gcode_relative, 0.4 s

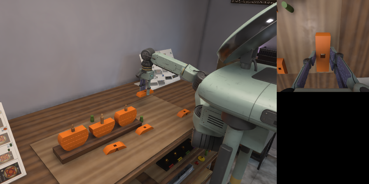R 767 -222 119, 1 -1 -100, 100 -3 1, 37. Base. Camera -35 686 654, 63 -66 -41, -71 -71 6

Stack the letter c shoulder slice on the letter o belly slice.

G91 G1 X-27.7 Y109.4 Z28.9 A0.0 B0.0 C0.0 S27.5
